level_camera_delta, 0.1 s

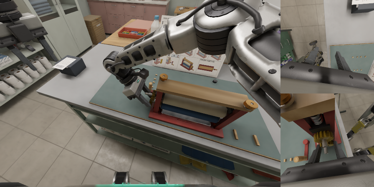R 39 359 265, 61 77 -19, -30 0 -95, 41. L -329 193 302, 0 100 0, 57 0 82, 56. Base. Head 0 50. Camera 1311, 0 77 64, 100 0 0

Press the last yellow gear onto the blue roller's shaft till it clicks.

R511500496500500500490 L500500500 B500500500
